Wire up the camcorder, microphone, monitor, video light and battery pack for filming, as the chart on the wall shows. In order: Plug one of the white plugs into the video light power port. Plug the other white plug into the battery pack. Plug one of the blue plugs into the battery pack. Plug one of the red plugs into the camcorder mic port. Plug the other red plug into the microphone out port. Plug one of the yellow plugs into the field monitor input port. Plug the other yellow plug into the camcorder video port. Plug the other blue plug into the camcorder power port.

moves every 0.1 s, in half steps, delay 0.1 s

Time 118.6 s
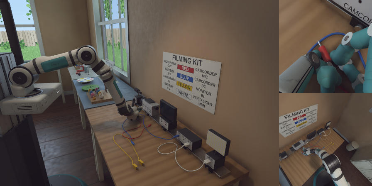C520 R488658553529558576538566435026t500524609i526492608m508512647r516481581l486496647e422532495

Rm497499500l500502500
Rl499502500
Rl498502500
hold
hold
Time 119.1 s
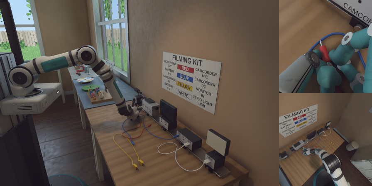C520 R488658553529558576538566435025t500523609i526492608m507511647r516481581l486496647e422532495

Rl498502501
Rm498500500
hold
Rm498501500l497501501
Rl496501501
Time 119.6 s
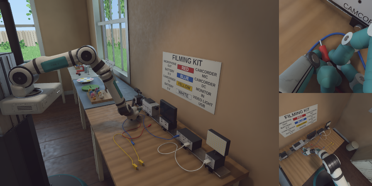C520 R488658553529558576538566435025t500524609i526492608m507511647r516481581l486496648e422532495

Rl496501502
Rm499502500
Rl496500502
Rl495500502
hold
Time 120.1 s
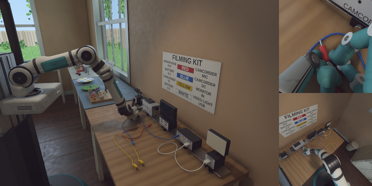C520 R488658553529558576538566435025t500523609i526492608m507512647r516481581l485495648e422532495

Rl494500502
Rm499502501
hold
hold
Rm500503501
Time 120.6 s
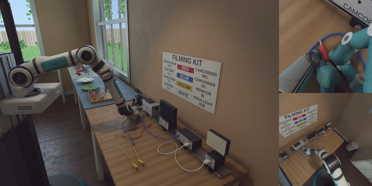C520 R488658553529558576538566435025t500524610i526492608m507512648r516481581l484495648e422532495

Rm495493499l509504498
Rm496492499l507504499
Rm496491498
Rm495491495
Rm496495495
Rm497501498
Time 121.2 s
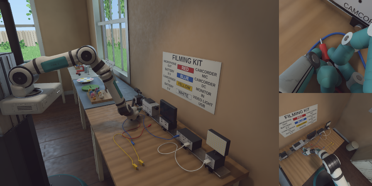C520 R488658553529558576538566435023t500524609i526492608m508507649r516481581l487494649e422532495

Rm497506499
hold
Rm497499498
Rm495495497
Rm494493496
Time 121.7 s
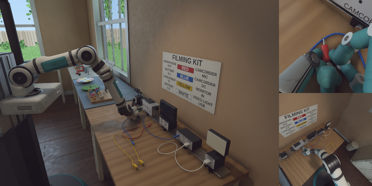C520 R488658553529558576538566435025t500524610i526492608m508511648r516481581l488495649e422532495

Rm492491495
Rm491490494
Rm490490493
hold
hold
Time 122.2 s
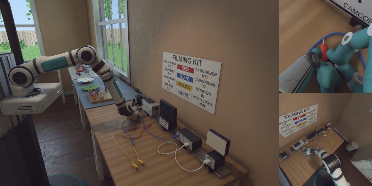C520 R488658553529558576538566435022t500524609i526492608m506506647r516481581l487494650e422532495

hold
R497490499500506500500
R497482499500512500500
R500476496501514497500
R504476490501518497500
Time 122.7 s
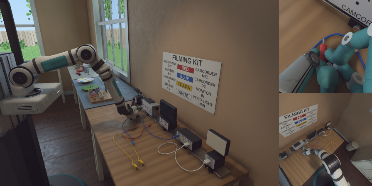C520 R488656553532558575535566434020t500523610i526492608m504504645r516481581l484494651e421529496

R514482477500524500500
R523488467500528500500
R528492463500528500500
R530494462500528500500
R529494460500528500500
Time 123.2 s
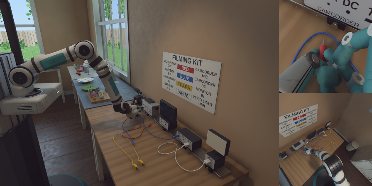C520 R493653547548558566520566428019t500524609i526492608m503503645r516481581l483495651e420524495

R527494461500530500500
R529494460499530498500
R529494460499528498500
R530494462500528500500
R530494462500530500500
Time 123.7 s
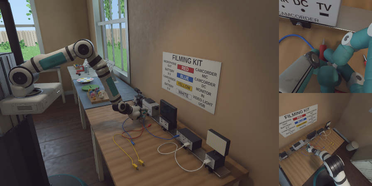C520 R502652535564557551500566425019t500523609i526492608m503503645r516481581l483495651e419523494

R531496464499528498500
R535496469499526498500
R540498486500518500500
R545498505500510500500
R547500515
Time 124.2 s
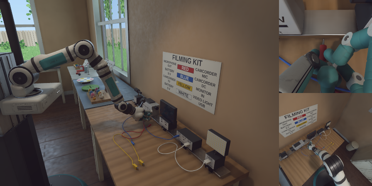C520 R512651527574557535483566427019t500524609i526492608m503503645r516481581l483495651e420524495

R544500517
R534498514
R524498512
R513498506
hold
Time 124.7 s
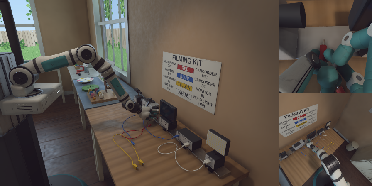C520 R523652531575557533481566427019t500523609i526492608m503503645r516481581l483495651e421530497

hold
hold
R498500494501500497500
R499504492503500497500
R499508492
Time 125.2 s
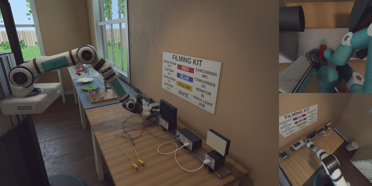C520 R524652531576557533482567428019t500524610i526492608m503503645r516481581l483495651e422531497

R498508494
R497504497
hold
hold
hold
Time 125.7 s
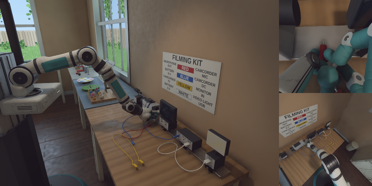C520 R524654531576556534482567428019t500524609i526492608m503503645r516481581l484494651e422533497

Rm505507501l492498500
Rl491499500
Rm505507501l491500500
Rm505507500l491501500
Rm505507501l491502499
Rm503505501l490503499
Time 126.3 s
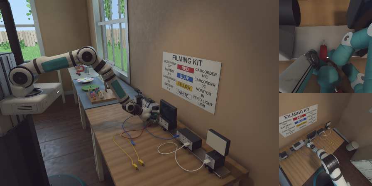C520 R524654531576556534482567428025t500524610i526492608m509510645r516481581l479492649e422533497

Rm502502501l492504499
Rl498505497
Rl504506497
Rl509507498
Rl508504500
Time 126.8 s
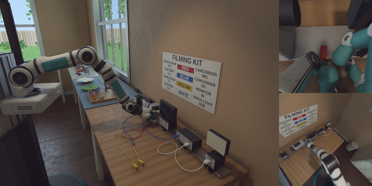C520 R524654531576556534482567428029t500524609i526492608m512514646r516481581l476494645e422533497

Rl508501500
Rl508498500
Rl502496502
R499496498m500501501l496497502
Rl494498501
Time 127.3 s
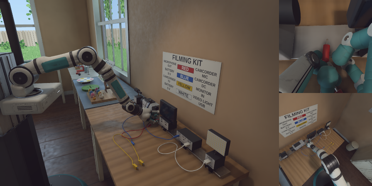C520 R524654531576556534482567428029t500524609i526492608m512514646r516481581l487495646e422533497

R499496498m500501500l495499500
Rm500501500
hold
hold
R492498497500506500500
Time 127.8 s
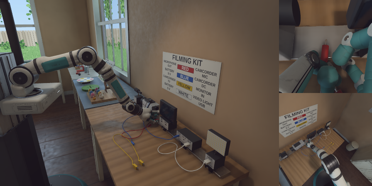C520 R524654531576556534482567428030t500524609i526492608m512516647r516481581l481493646e422533497

R485498495500512500500
R484502498498512501500
R488506498499508503500
R493504499
R497500497
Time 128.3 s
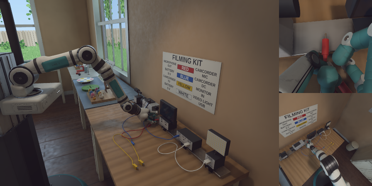C520 R521655530577557527476566429029t500524609i526492608m512516647r516481581l481493646e421532499

hold
R499498498
hold
Rl499500500
Rm493491497
Rm490486491l501501500
Rm490486490l511504496
Rm490487489l516506490
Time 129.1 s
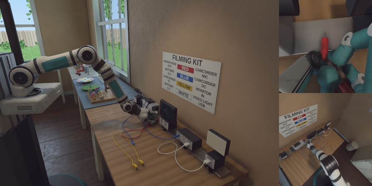C520 R521655530577557527476566429022t500524609i526492608m505506642r516481581l482494646e421532499

Rm491488488l514505491
Rm490489488
Rl508505494
hold
Rm490491489
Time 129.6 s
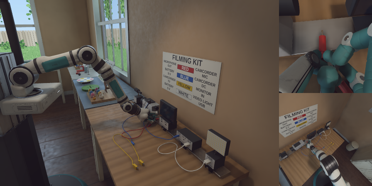C520 R521655530577557527476566429019t500524609i526492608m503501638r516481581l488493643e421532499

Rl509507494
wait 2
Rm504505505l501500500
Rm504506506l501500500
Rm505507506l501500500
Rm502503503l499500500
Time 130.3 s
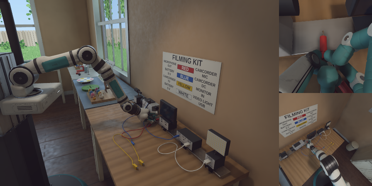C520 R521655530577557527476566429021t500524609i526492608m505504641r516481581l488494643e421532499

Rm498499501
Rm496497500
Rm496497500
hold
Rm498498499
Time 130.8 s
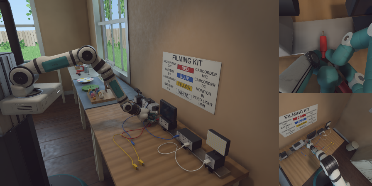C520 R521655530577557527476566429021t500524610i526492608m505505644r516481581l487494643e421532499

Rm496497499
Rm495497498
Rm495497498l501500500
Rm493493493l507505499
Rl513507493
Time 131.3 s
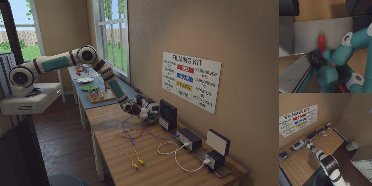C520 R521655530577557527476566429018t500524609i526492608m502503644r516481581l486493644e421532499

Rm495495494
Rm495496494
hold
Rm492495492
Rm490493490
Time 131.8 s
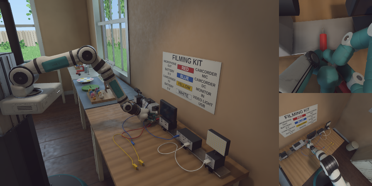C520 R521655530577557527476566429019t500524609i526492608m503502643r516481581l491495642e421532499

hold
hold
hold
R494498496
R491498495
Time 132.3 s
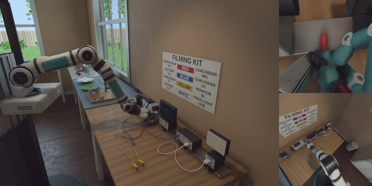C520 R521655530577557527476566429019t500524609i526492608m502503642r516481581l491495642e421532499

R491498493
R491500495
hold
hold
hold
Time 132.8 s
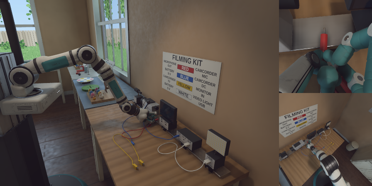C520 R519656529577557527476566429018t500524609i526492608m502503642r516481581l491495642e421531499

Rm505507501l492498500
hold
Rm505507501l492498500
Rm507509503l491498501
Rm506508504l496500503
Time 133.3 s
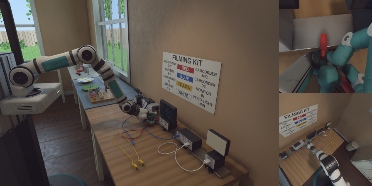C520 R519656529577557527476566429024t500524609i526492608m507509642r516481581l484493642e421531499

Rm504505504l500501503
Rl504502502
Rm500500501l502501502
hold
hold
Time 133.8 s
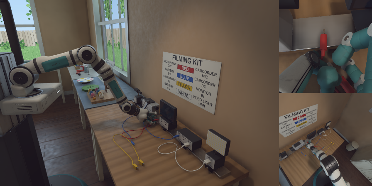C520 R519656529577557527476566429029t500524609i526492608m511515646r516481581l482494646e421531499

R501496502500502500500l500501500
R503496507500504500500
hold
hold
R497496499
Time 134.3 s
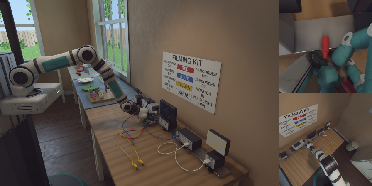C520 R520655530578557526474566430029t500524609i526492608m511515646r516481581l482494646e421532500

hold
Rm495493500l508502500
R499498498m490486490l516505490
Rm490486490l516505490
Rm490487489l516505489
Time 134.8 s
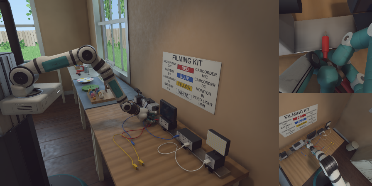C520 R520655530578557526474566430022t500524609i526492608m506507643r516481581l491497643e421532500

Rm489488489l515506489
Rm488489489l514508489
Rm488490489
hold
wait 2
R494486496
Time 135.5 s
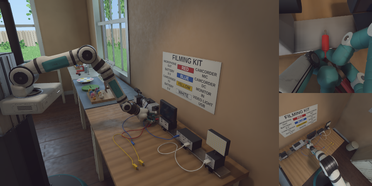C520 R520655530578557526474566430022t500524610i526492608m507505642r516481581l493495642e421532500

R488476492
R470470484
R450468477
R439466477
R437468489500498500500
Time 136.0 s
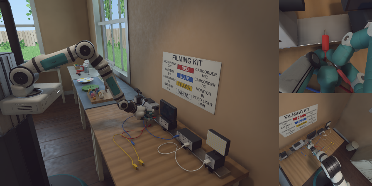C520 R514650528578557526475566430022t500524609i526492608m507505642r516481581l493495642e419524499

R441474515
R446480542500496500500
R451486554500494500500
R454488557500494500500
R456488557500494500500
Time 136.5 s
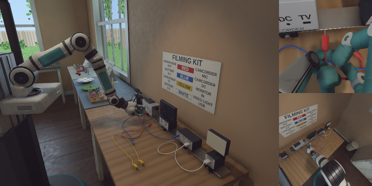C520 R498644534577557528477566429022t500524610i526492608m507505642r516481581l493495642e413514503

R456488557501494502500
R459486558500494500500
R459486560500494500500
R460490561502494499500
R465494562501494497500
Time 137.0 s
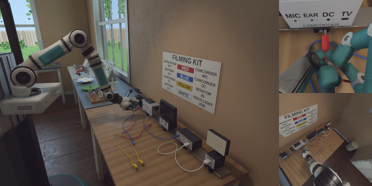C520 R487641551575558532480566427022t500524609i526492608m507505642r516481581l493495642e406510513

R486506555501494497500
R507518549
R519522531500498500500
R519514516500498500500
R510506504
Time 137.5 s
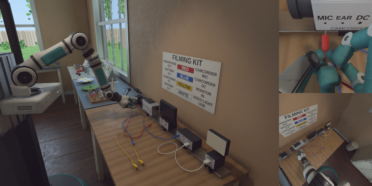C520 R485644565575557535484566427022t500524610i526492608m507505642r516481581l493495642e404515520

hold
hold
hold
R504504500
R512510502500502500500
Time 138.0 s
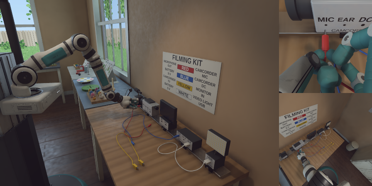C520 R487645566574557536484567427022t500524609i526492608m507505642r516481581l493495642e405516521

R515510505
R513506506
hold
hold
hold
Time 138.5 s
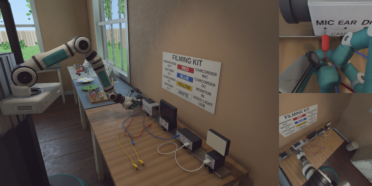C520 R490647567575557535484566427022t500524610i526492608m507505642r516481580l493495642e407520521

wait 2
R502498499
R504496500
R505496502
R508496503
R508496503
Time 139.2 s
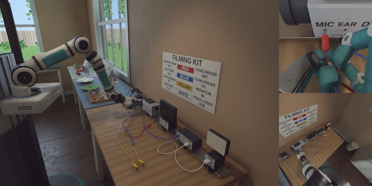C520 R491647568575557535484566427022t500524609i526492608m507505642r516481581l493495642e407520521

R508494503
R510494503
R512494504
R512494504
R513492506
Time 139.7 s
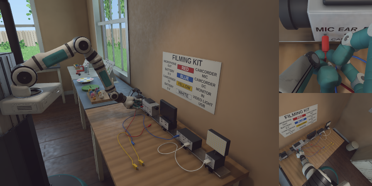C520 R493647569574557535483566427022t500524609i526492608m506506642r516481581l492497642e407520521

R516490507
R516490508
R518492508m490487489l515505489
R516492507l516504489
R512492504
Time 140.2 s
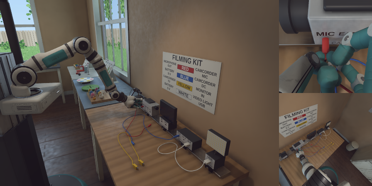C520 R495646570574557535483566427023t500524609i526492608m505508642r516481581l491499642e407521521

hold
hold
Rm505507500l492497500
hold
hold
Rm507505499l493496499
